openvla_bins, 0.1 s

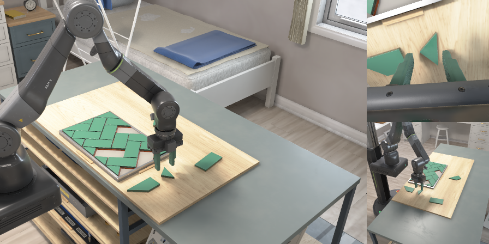R -63 143 1508, -3 85 52, 84 -26 47, 45. Base. Camera 970, 3 -85 -52

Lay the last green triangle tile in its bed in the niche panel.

128 128 128 128 128 128 105 128 128 128
